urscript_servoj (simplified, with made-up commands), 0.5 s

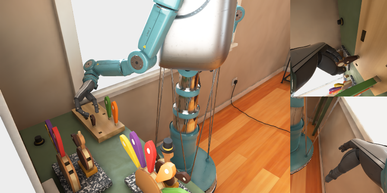R joints -52 26 -9 83 2 12 10, 21 -310 692, 0 0 -100, 96 29 0, 96, tips 15 -12 123, 21 106 124, 4 106 125. L joints 20 1 -10 61 -54 -106 44, 344 371 850, -71 43 -56, -52 -86 0, 29, tips 16 -25 125, 21 -68 126, 4 -69 126. Torso joints 432. Base. Camera -123 963 1336, 30 -81 -50, -94 -34 -2
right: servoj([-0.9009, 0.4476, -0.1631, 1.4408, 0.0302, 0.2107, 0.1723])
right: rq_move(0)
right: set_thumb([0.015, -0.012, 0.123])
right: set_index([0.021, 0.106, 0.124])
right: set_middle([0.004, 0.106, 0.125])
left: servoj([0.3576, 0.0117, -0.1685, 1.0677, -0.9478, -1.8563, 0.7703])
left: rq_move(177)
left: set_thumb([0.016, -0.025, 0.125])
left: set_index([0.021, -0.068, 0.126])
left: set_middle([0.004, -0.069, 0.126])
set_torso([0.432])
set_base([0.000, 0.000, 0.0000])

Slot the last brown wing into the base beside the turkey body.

left: servoj([0.4016, -0.0033, -0.1613, 0.8933, -0.9369, -1.7718, 0.8701])
left: rq_move(232)
left: set_thumb([0.015, -0.034, 0.124])
left: set_index([0.021, -0.056, 0.126])
left: set_middle([0.004, -0.058, 0.125])
